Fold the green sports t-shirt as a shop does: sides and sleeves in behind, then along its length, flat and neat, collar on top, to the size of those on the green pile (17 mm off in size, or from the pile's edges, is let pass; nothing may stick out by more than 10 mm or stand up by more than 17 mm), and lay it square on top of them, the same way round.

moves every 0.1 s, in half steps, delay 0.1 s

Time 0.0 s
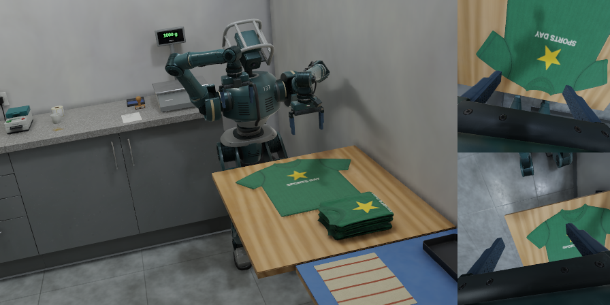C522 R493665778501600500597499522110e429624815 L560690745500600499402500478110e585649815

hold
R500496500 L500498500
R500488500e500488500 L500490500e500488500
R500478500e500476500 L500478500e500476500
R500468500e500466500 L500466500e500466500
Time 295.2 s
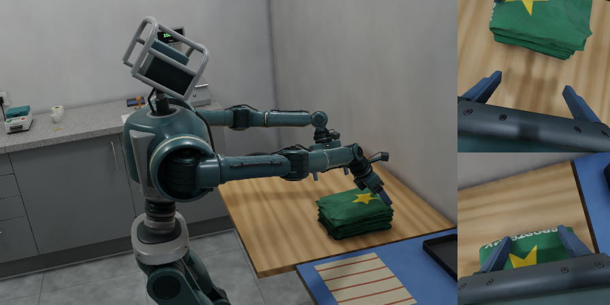C522 R610716640551585512522500403083e531649582 L575713680510587451402500479109e494658715

R502510500
R502510502
hold
R500500500
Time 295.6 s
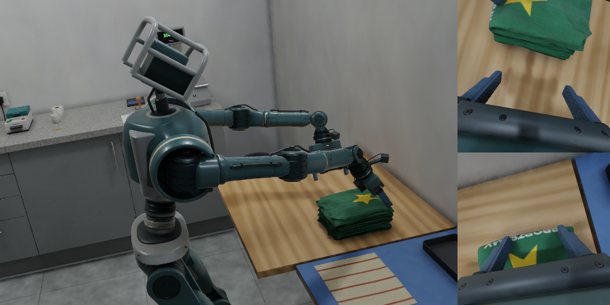C522 R611717640551585512522500403083e531650583 L575712680510587451402500479109e494658715

hold
hold
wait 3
R500506500
R500508500
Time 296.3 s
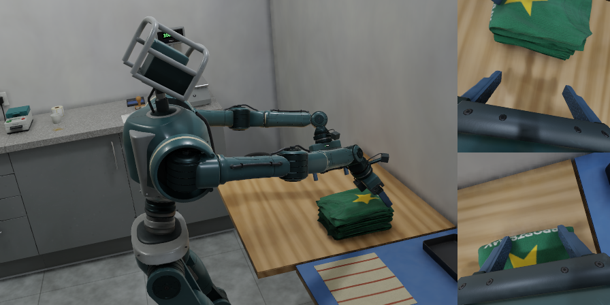C522 R611716640551585512522500403083e531649583 L575712680510587451402500479109e494658715

R500508500498500502500
hold
R500502498
R500494498
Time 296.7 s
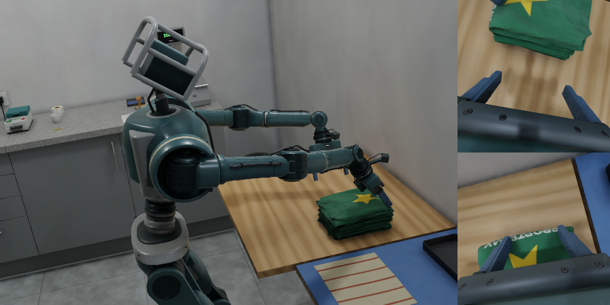C522 R610717640550586511522500403083e531650584 L575712680510587451402500479109e494658715

R498482498
R498470498
R498464500
R498466500
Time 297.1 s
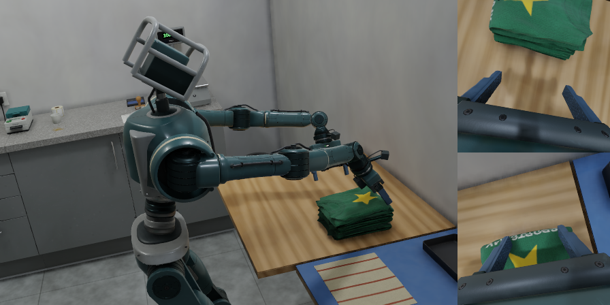C522 R610713639550586511522500403083e532647581 L575713680510587451402499479109e494658715

R498474498
R498482500
hold
R500498500
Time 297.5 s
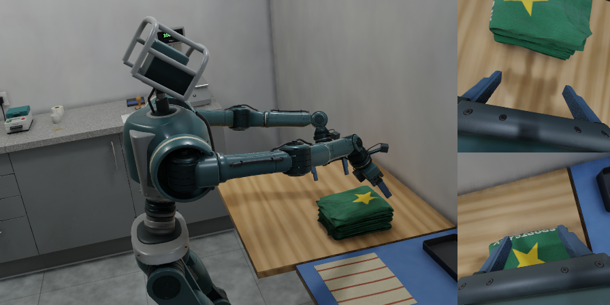C522 R610707639550586511522500403083e533643579 L575712680510587451402500479109e494658715

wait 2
R500500498500500500496
R498500496500500502500
R496500492500500502486
R495500490500500502500
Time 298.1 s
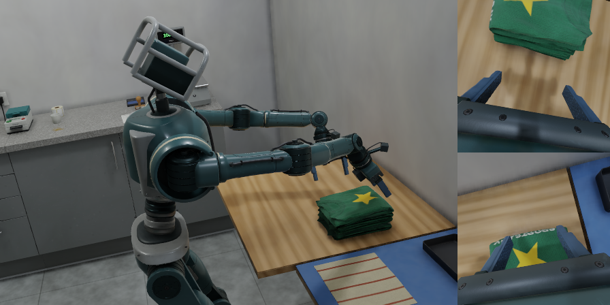C522 R609707639549586511522500403079e533643578 L575713680510587451402500479109e494658715

R495502490500500504500
R493502490500500504485
R493502490498500504500
R493502488
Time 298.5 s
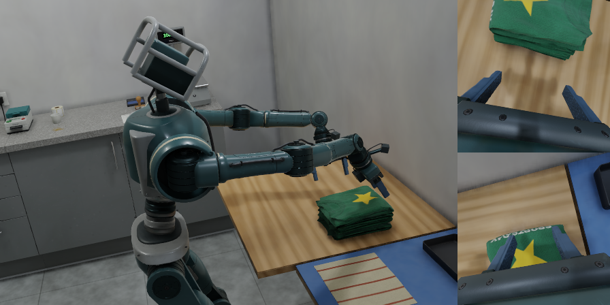C522 R608707637547587511522500403060e534643576 L575713680510587451402500479109e494658715

R493502490500500504500
R493502490500500504486
R495500490498502504500
R495500490
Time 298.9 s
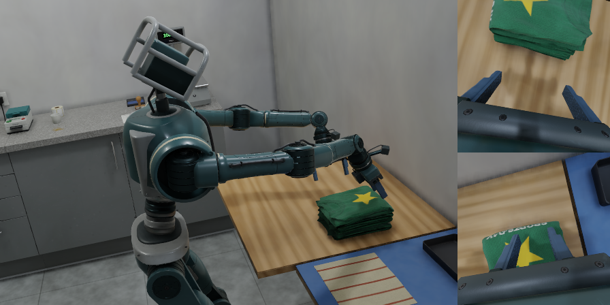C522 R607708635545589511522500403045e535642573 L575713680510587451402500479109e494658715

R493502490500500504500
R493504488500500504489
R495502488498500504500
R493502490
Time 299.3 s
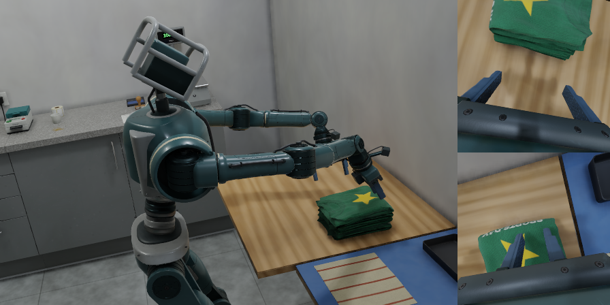C522 R605708632543590510522501402031e535642571 L575713680510587451402500479109e494658715

R493502490500500504500
R495504490500500504496
R496504492
R496506494498500502500
